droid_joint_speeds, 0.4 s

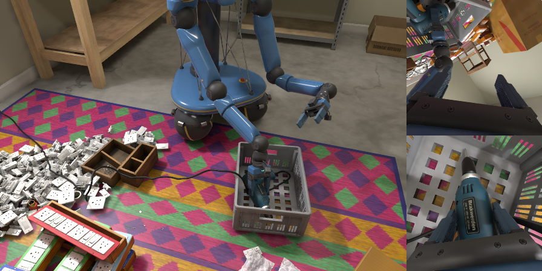R joints -13 35 37 162 54 26, 680 -134 76, 39 -18 -91, -10 -98 15, 72. L joints 12 20 86 73 -80 -115, 637 120 354, 43 -88 -22, 72 18 67, 90. Torso joints 19. Camera 1375 -771 1165, -69 35 -64, 46 89 0

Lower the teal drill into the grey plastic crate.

[0.01, 0.10, -0.19, 0.03, -0.02, 0.01, 0.07, 0.00, 0.00, 0.00, 0.00, 0.00, 0.00, 0.05, 0.000]
